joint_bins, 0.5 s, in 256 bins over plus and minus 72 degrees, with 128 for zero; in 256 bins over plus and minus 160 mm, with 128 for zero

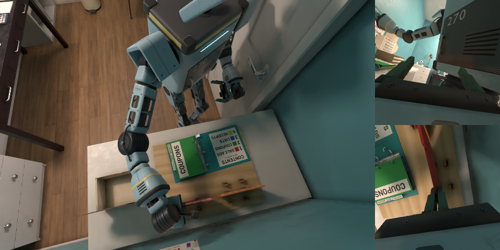R joints 52 55 -20 64 72 -96 -66, 487 -542 953, 12 28 -95, 84 -54 -5, 5. L joints 1 12 -24 90 -54 100 -91, 170 34 920, -41 -77 50, -84 53 13, 110. Torso joints 505. Base. Camera 445 -497 1795, -25 27 -93, 70 72 2

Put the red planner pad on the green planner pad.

131 130 129 131 129 124 131 1 128 128 128 128 128 128 128 255 128 128 128 128
